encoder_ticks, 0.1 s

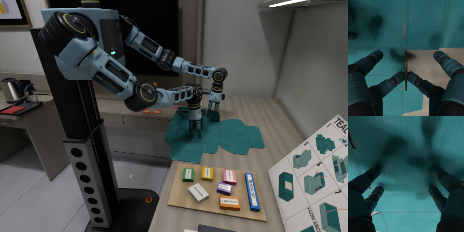R joints 39 -8 -64 56 25 -80 -25, 456 61 869, 12 -2 -99, 15 99 0, 79, tips 19 -48 131, 19 48 131, -19 48 131, -19 -48 131. L joints 48 15 -46 49 43 -90 -77, 542 202 906, -12 1 -99, 14 99 -1, 78, tips 19 51 131, 19 -44 132, -19 -8 127, -19 8 127. Torso joints 863. Base. Camera 420 -767 1389, -9 88 -46, 100 8 -2
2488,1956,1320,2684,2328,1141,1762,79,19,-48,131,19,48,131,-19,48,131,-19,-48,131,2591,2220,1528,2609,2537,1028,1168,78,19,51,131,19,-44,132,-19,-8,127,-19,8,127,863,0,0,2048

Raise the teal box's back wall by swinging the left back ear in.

2485,1952,1312,2665,2318,1156,1765,64,19,-47,131,19,41,132,-19,48,131,-19,-48,131,2596,2216,1528,2599,2538,1030,1164,86,19,52,131,19,-51,131,-19,4,120,-19,-4,120,862,0,0,2048
